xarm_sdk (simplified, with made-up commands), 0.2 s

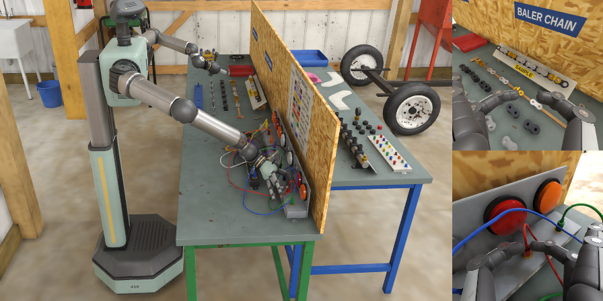R 779 -508 66, 72 -51 -46, -57 -82 2, 6, tips 0 -13 129, 23 99 132, 0 11 130, -23 103 129. L 562 516 227, 73 50 -47, 57 -82 1, 25, tips 0 23 129, 23 -102 129, 0 -20 131, -23 -103 129. Base. Camera 425 -1931 1057, 5 87 -49, 100 -5 0
right.set_servo_cartesian([778.7, -507.7, 66.2, 177.7, -62.4, -32.6])
right.set_gripper_position(42)
right.move_thumb(0.0, -13.1, 128.6)
right.move_index(23.0, 99.4, 132.0)
right.move_middle(0.0, 10.8, 130.2)
right.move_ring(-23.0, 102.7, 129.0)
left.set_servo_cartesian([562.0, 515.8, 227.4, 178.6, -62.1, 35.9])
left.set_gripper_position(170)
left.move_thumb(0.0, 22.7, 129.0)
left.move_index(23.0, -102.3, 129.3)
left.move_middle(0.0, -20.3, 130.5)
left.move_ring(-23.0, -102.8, 129.0)
base.move(0.0, 0.0, 0.0)

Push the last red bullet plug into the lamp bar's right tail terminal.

right.set_servo_cartesian([777.6, -507.7, 64.3, 177.6, -62.3, -32.5])
right.set_gripper_position(41)
right.move_thumb(0.0, -13.2, 128.5)
right.move_index(23.0, 102.3, 129.2)
right.move_middle(0.0, 11.1, 130.4)
right.move_ring(-23.0, 103.1, 129.3)
left.set_servo_cartesian([562.1, 515.6, 227.4, 178.5, -62.0, 36.0])
left.set_gripper_position(171)
left.move_thumb(0.0, 23.0, 129.2)
left.move_index(23.0, -101.8, 129.5)
left.move_middle(0.0, -20.4, 130.5)
left.move_ring(-23.0, -102.9, 128.7)
base.move(0.0, 0.1, 0.0)
